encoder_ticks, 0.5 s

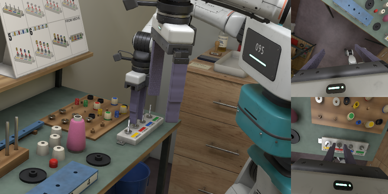R joints 108 57 -121 116 -89 71 -84, 401 -267 57, 0 0 -100, -63 -78 0, 34. L joints 135 39 -120 76 -58 100 -150, 496 290 342, 0 0 -100, 0 -100 0, 128. Torso joints 343. Camera 775 1157 696, -25 -90 -36, -97 23 11
3272,2698,667,3373,1036,2858,1088,34,3586,2494,684,2910,1390,3184,344,128,343

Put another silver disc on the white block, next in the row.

3277,2602,709,3142,1141,2901,938,37,3587,2493,684,2908,1391,3186,344,128,341
